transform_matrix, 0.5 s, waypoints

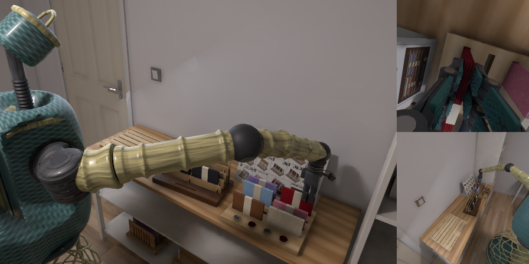R 945 -556 900, 0 0 -100, -97 -24 0, 12. Base. Camera -136 -992 1744, 61 65 -45, 74 -67 3
matrix: 0.245 -0.970 -0.002 0.945 -0.970 -0.245 -0.001 -0.556 0.001 0.003 -1.000 0.900; gripper: 0.012
base: 0.000 0.000 0.000

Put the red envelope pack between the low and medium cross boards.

matrix: 0.245 -0.970 -0.003 0.941 -0.970 -0.245 -0.001 -0.549 0.000 0.003 -1.000 1.029; gripper: 0.000
